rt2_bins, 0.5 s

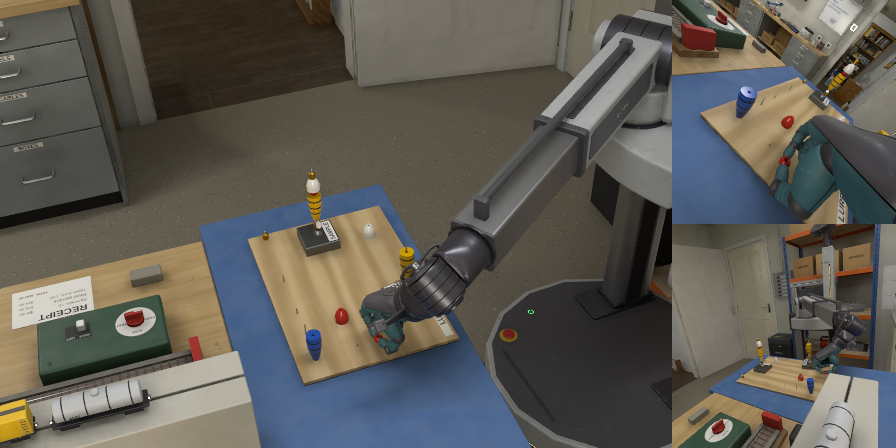R 734 289 30, 10 2 -99, 17 -99 0, 0, tips 18 35 103, 19 60 104, 7 32 75, -8 29 68, -17 30 60. Base. Camera 1094 1246 1126, -23 -74 -63, -93 35 -7

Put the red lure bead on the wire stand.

0 90 101 207 128 128 128 255 128 128 128 128 128 128 128 129 127 128 128 127 128 129 127 128 128 128
